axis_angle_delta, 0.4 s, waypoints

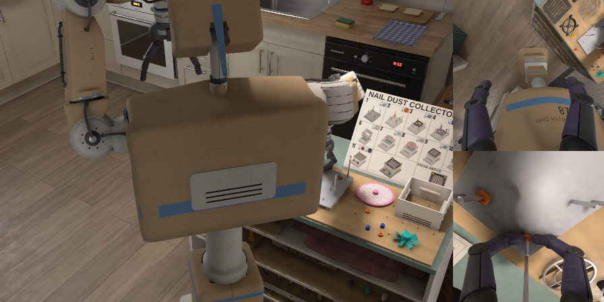R 421 -449 27, 0 0 -100, 3 100 0, 10, tips 0 -15 130, 0 12 130. L 274 72 559, 0 0 -100, 0 -100 0, 126, tips 0 75 146, 0 -74 147. Base. Camera -966 200 1148, 81 -18 -56, -23 -97 -2

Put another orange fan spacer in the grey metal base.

right position: 0.0 0.0 0.0; gripper: 1.3; thumb: 0.0 -0.2 0.0; index: 0.0 0.2 0.0
left position: 0.0 0.0 0.0
base: 0.0 0.0 0.0
